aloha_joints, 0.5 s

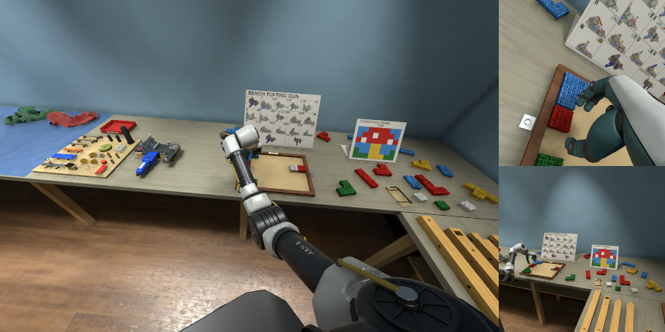R joints 49 3 68 -20 -81 36, 663 -323 72, 0 0 -100, 77 -64 0, 49, tips 15 15 124, 23 79 125, 6 79 125, -10 41 66, -22 39 60. Torso joints 258. Base. Head -26 38. Camera 124 -41 600, 64 -34 -69, -43 -90 5
[0.862, 0.057, 1.194, -0.347, -1.419, 0.627, 0.51, 0.015, 0.015, 0.124, 0.023, 0.079, 0.125, 0.006, 0.079, 0.125, -0.010, 0.041, 0.066, -0.022, 0.039, 0.060, 0.258, 0.000, 0.000, 0.000, -0.449, 0.659]

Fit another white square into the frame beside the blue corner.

[0.864, 0.061, 1.187, -0.343, -1.415, 0.628, 0.51, 0.015, 0.015, 0.124, 0.023, 0.079, 0.125, 0.006, 0.079, 0.125, -0.010, 0.040, 0.066, -0.021, 0.039, 0.060, 0.258, 0.014, -0.026, -0.081, -0.449, 0.658]
